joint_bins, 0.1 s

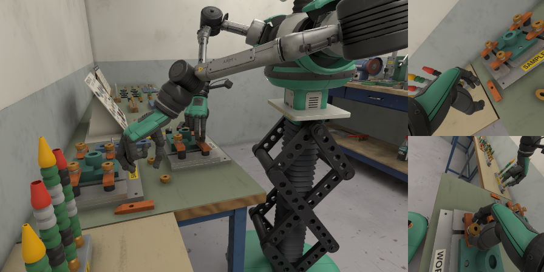R joints 113 20 -133 114 83 -14 18, 355 57 87, 0 -1 -100, 21 98 -1, 33, tips 15 23 124, 24 71 125, 6 71 125, -10 40 66, -22 39 60. L joints 106 77 -119 110 55 -50 59, 502 360 128, 1 0 -100, -98 -18 -1, 38, tips 15 -20 124, 24 -73 125, 6 -73 125, -10 -40 66, -22 -39 59. Torso joints 342. Base. Camera 389 890 381, -5 -94 -33, -100 5 -1

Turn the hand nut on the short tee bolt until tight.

110 138 146 121 151 109 78 86 128 128 128 128 128 128 128 128 128 128 128 128 128 128 128 128 127 128 128 128 128 128 101 128 128 128 128 128 128 128 128 128 128 128 128 128 128 128 128 128 128 128
